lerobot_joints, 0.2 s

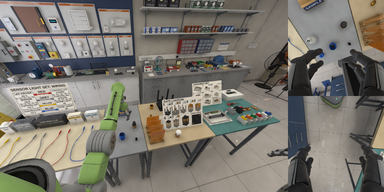R joints 52 25 78 13 66 -155 -17, 401 -605 316, 0 0 -100, 86 51 0, 126, tips 18 -74 147, 18 74 147, -18 74 147, -18 -74 147. L joints 10 16 76 20 58 -146 138, 585 283 261, 0 0 -100, -2 -100 0, 70, tips 18 43 147, 18 -43 146, -18 -43 146, -18 43 146. Torso joints 845. Base. Head 12 36. Camera 118 17 828, 79 17 -59, 20 -98 0
{"right_j1.pos": 51.9, "right_j2.pos": 24.5, "right_j3.pos": 78.0, "right_j4.pos": 12.9, "right_j5.pos": 66.1, "right_j6.pos": -154.7, "right_j7.pos": -16.9, "right_grip.pos": 100, "right_thumb_x.pos": 18.4, "right_thumb_y.pos": -73.9, "right_thumb_z.pos": 146.7, "right_index_x.pos": 18.4, "right_index_y.pos": 73.7, "right_index_z.pos": 146.7, "right_middle_x.pos": -18.4, "right_middle_y.pos": 73.7, "right_middle_z.pos": 146.7, "right_ring_x.pos": -18.4, "right_ring_y.pos": -73.7, "right_ring_z.pos": 146.7, "left_j1.pos": 9.7, "left_j2.pos": 16.2, "left_j3.pos": 76.2, "left_j4.pos": 19.5, "left_j5.pos": 58.3, "left_j6.pos": -145.6, "left_j7.pos": 137.5, "left_grip.pos": 56, "left_thumb_x.pos": 18.4, "left_thumb_y.pos": 43.4, "left_thumb_z.pos": 146.5, "left_index_x.pos": 18.4, "left_index_y.pos": -42.7, "left_index_z.pos": 146.5, "left_middle_x.pos": -18.4, "left_middle_y.pos": -42.7, "left_middle_z.pos": 146.5, "left_ring_x.pos": -18.4, "left_ring_y.pos": 42.7, "left_ring_z.pos": 146.5, "t1.pos": 845.2, "forward.pos": 0.0, "left.pos": 0.0, "turn_left.pos": 0.0, "pan.pos": 11.8, "tilt.pos": 35.9}

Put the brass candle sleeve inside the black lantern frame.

{"right_j1.pos": 51.9, "right_j2.pos": 24.5, "right_j3.pos": 78.1, "right_j4.pos": 12.8, "right_j5.pos": 66.1, "right_j6.pos": -154.8, "right_j7.pos": -16.8, "right_grip.pos": 100, "right_thumb_x.pos": 18.4, "right_thumb_y.pos": -73.8, "right_thumb_z.pos": 146.7, "right_index_x.pos": 18.4, "right_index_y.pos": 73.6, "right_index_z.pos": 146.7, "right_middle_x.pos": -18.4, "right_middle_y.pos": 73.6, "right_middle_z.pos": 146.7, "right_ring_x.pos": -18.4, "right_ring_y.pos": -73.6, "right_ring_z.pos": 146.7, "left_j1.pos": 9.8, "left_j2.pos": 16.2, "left_j3.pos": 76.2, "left_j4.pos": 19.5, "left_j5.pos": 58.3, "left_j6.pos": -145.6, "left_j7.pos": 137.5, "left_grip.pos": 55, "left_thumb_x.pos": 18.4, "left_thumb_y.pos": 43.3, "left_thumb_z.pos": 146.6, "left_index_x.pos": 18.4, "left_index_y.pos": -43.1, "left_index_z.pos": 146.3, "left_middle_x.pos": -18.4, "left_middle_y.pos": -43.1, "left_middle_z.pos": 146.3, "left_ring_x.pos": -18.4, "left_ring_y.pos": 43.1, "left_ring_z.pos": 146.3, "t1.pos": 845.2, "forward.pos": 35.2, "left.pos": -51.1, "turn_left.pos": 3.2, "pan.pos": 11.8, "tilt.pos": 35.9}
